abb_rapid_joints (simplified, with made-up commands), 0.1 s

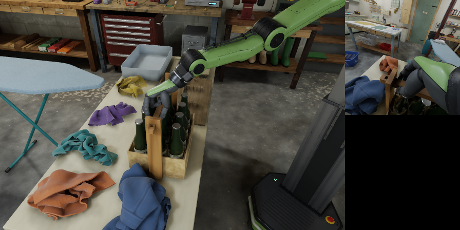R joints 57 16 26 -42 47, 770 -361 278, 31 24 -92, 65 -76 2, 16, tips 15 29 124, 24 60 126, 7 60 125, -10 43 56. Torso joints 931. Base. Camera 1110 160 773, -49 -62 -61, -79 62 1
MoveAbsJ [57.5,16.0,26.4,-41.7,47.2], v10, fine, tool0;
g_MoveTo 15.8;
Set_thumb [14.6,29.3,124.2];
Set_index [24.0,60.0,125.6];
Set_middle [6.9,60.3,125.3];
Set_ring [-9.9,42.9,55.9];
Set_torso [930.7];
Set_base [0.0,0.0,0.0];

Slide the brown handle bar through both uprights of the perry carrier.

MoveAbsJ [57.5,16.0,26.2,-41.5,47.2], v10, fine, tool0;
g_MoveTo 18.2;
Set_thumb [14.5,27.8,124.2];
Set_index [24.0,62.0,125.7];
Set_middle [6.8,62.8,125.3];
Set_ring [-9.9,42.5,56.2];
